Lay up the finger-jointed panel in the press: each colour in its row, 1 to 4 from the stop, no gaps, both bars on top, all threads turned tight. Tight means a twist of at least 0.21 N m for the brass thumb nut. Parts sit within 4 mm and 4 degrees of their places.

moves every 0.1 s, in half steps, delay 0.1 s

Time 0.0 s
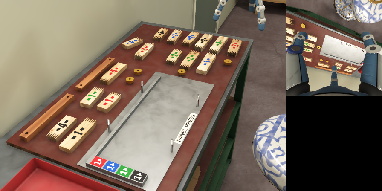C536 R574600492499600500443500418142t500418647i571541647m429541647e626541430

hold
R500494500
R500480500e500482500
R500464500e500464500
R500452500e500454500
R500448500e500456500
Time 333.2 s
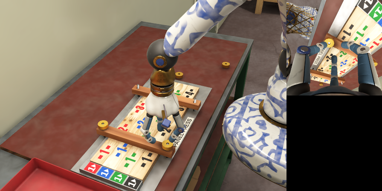C536 R508655420499600500408499539044t500470647i526514646m474515647e567536412

R511536495500482500500
R503532500
hold
R500504500
R502500501500500500500
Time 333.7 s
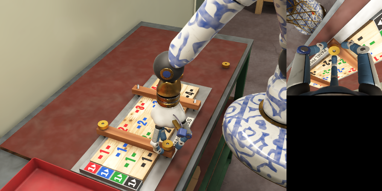C536 R511662419499600500402499521044t500470647i526514646m474515647e564538412

hold
Rt500506500i495498500m505497500
Rt500511500i491495500m509495500
Rt500504498i495497498m505497498
Rt500502500i499500500m501499500
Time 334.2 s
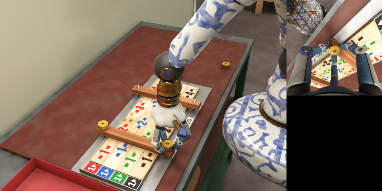C536 R511662419499600500402499521034t500476647i522513647m478513647e564538412

Rm500499500
Rt500507498i492496497m507496497
Rt500512495i484491493m515491493
Rt500516492i480488489m520489489
R500498500500518500500t500515493i482489490
R500498500500550500500m518490490
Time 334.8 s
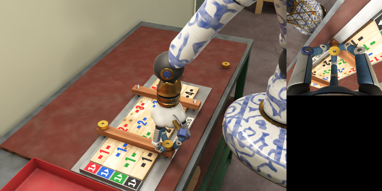C536 R511662419499600500402499521026t500480646i518511645m482510645e564538412

R500500500500574500500
R498498499500582500500i480492490e504510471
R498498499500566500500i479494490m514486491
R498498499500534500500
Ri478495490m513485491
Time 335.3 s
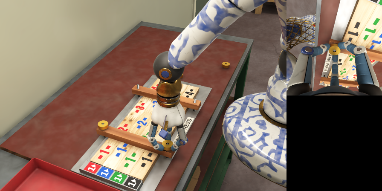C536 R511662419500600500428500569025t500480646i521507645m485512645e565539407

hold
Ri477496490m512485491
R498498499500518500500
R498500499500548500500
R498500499500572500500i477496490m513484491
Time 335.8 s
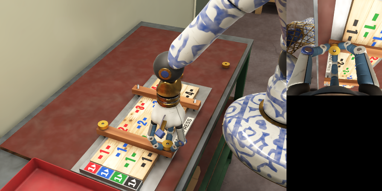C536 R511662419500600500434500575025t500479646i520508646m484511645e565540406

R497498500500580500500
R497498500500564500500e506512472
R497500500502534501500i477497490m512483491
hold
Ri476498489m512482490
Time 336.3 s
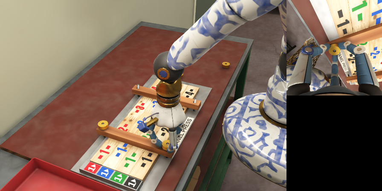C536 R511662419500600500480500598025t500479646i520508646m484512645e566542401

hold
Rt500507497i489497496m507492496
Rt500499500i500499500m501500500
Ri501501500m499500500
Rt500499500i501502500m498500500
Rt500499500m498500500
Rt500498500i502502500m498501500
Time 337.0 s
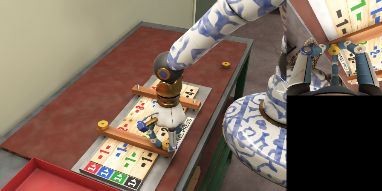C536 R511662419499600500481500598030t500477646i522508646m483513646e566542400

Rt500494500i504504500m493502500
Rt500493500i503505501m492502501
Rt500496500
Ri501503500
R500492500i501502500m499500500
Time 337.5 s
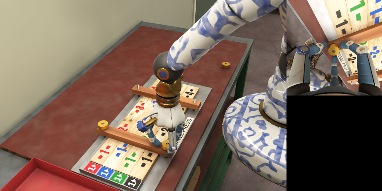C536 R511662419499600500481500598043t500470646i525513646m475515646e566542400

R500480500
R500468500
R500460500
R500468500
R500484500
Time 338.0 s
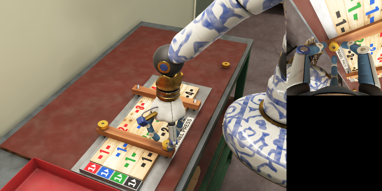C536 R511656419499600500481500598044t500470646i526515646m474515646e569540402

R500496500
hold
hold
R509502549500484500500
R517502599500466500500
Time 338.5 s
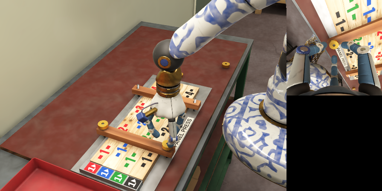C536 R511654420499600500480500598044t500470646i526515646m474515646e571539403

R521502630497456500500
R522502633500452500500
R523502634500450500500
R524502637501450498500e473498564
R523504638503452500500e471504560
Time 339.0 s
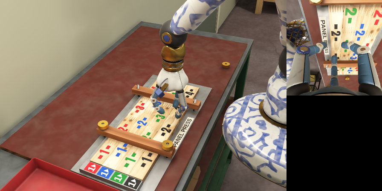C536 R517655453499600499442500582044t500470646i526515646m474515646e566534421

R522504635503452500500e468508564
R522502635502450501500e469510569
R522502635502450501500
R522504635503452500500
R524504637503452500500
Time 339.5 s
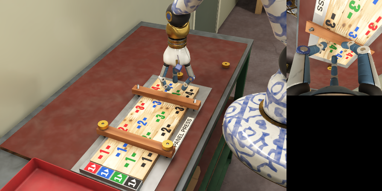C536 R523656489499600500413499549044t500470646i526515646m474515646e558536439

R524502637501450498500
R522502635500450500500
R521502627502454501500
R518502610502462501500e492530568
R513502567502476501500e493520540
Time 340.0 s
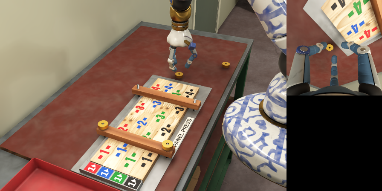C536 R529657523500600500400500509044t500470646i526515646m474515646e553544461

hold
hold
hold
hold
R500498500
R500514500
